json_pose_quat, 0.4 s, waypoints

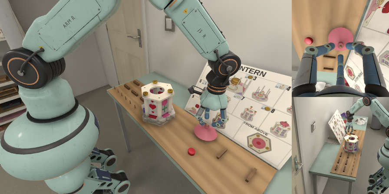R 445 -338 88, 0 0 -100, 94 -33 0, 34, tips 0 -25 146, 22 12 146, -21 13 146. Base. Camera 28 -536 513, 44 69 -58, 81 -58 -7
{"arm": {"position": [0.445, -0.338, 0.088], "rotation": [0.001, 0.815, 0.579, -0.002], "gripper": 0.034, "thumb": [0.000, -0.025, 0.146], "index": [0.022, 0.012, 0.146], "middle": [-0.021, 0.013, 0.146]}, "base": [0.000, 0.000, 0.000]}

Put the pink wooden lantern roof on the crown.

{"arm": {"position": [0.446, -0.338, 0.064], "gripper": 0.027, "thumb": [0.000, -0.022, 0.145], "index": [0.020, 0.011, 0.145], "middle": [-0.019, 0.011, 0.145]}}
